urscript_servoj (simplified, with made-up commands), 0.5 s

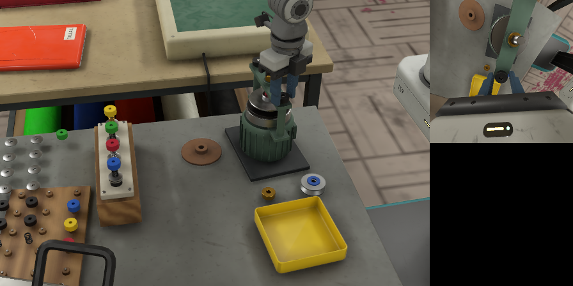R joints -13 21 106 0 52 76, 544 112 218, 0 0 -100, -89 -45 0, 34. Torso joints 488. Base. Camera 920 1184 1020, -16 -75 -64, -98 21 0
servoj([-0.2271, 0.3733, 1.8550, 0.0042, 0.9155, 1.3287])
rq_move(175)
set_torso([0.488])
set_base([0.000, 0.000, 0.0000])

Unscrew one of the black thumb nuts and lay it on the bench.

servoj([-0.2265, 0.3706, 1.8576, 0.0048, 0.9123, 2.4964])
